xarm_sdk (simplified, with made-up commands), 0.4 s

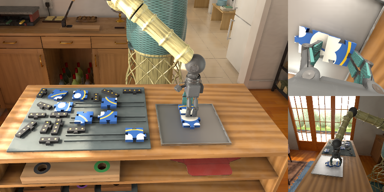R 684 156 34, 0 1 -100, -100 -8 0, 85. Base. Camera 1680 -42 725, -85 -2 -53, -3 100 2
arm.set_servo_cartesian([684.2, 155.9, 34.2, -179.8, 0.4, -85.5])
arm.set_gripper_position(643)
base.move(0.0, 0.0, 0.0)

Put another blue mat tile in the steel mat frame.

arm.set_servo_cartesian([684.5, 155.8, 31.0, -179.6, 0.3, -85.5])
arm.set_gripper_position(597)
